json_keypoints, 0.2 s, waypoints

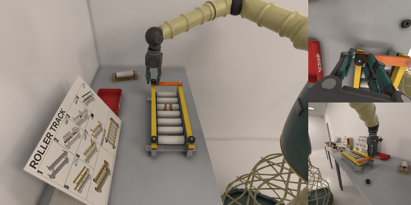R 769 -235 119, 0 0 -100, -98 -19 0, 37. Base. Camera 466 578 665, 26 -73 -63, -93 -36 2
{"arm": {"points": [768.2, -235.2, 238.6, 796.9, -229.5, 118.7, 740.6, -240.3, 118.4]}, "base": [0.0, 0.0, 0.000]}

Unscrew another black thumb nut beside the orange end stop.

{"arm": {"points": [767.9, -234.8, 238.2, 796.7, -239.7, 118.3, 740.2, -229.6, 118.0]}, "base": [-0.1, 0.0, 0.000]}
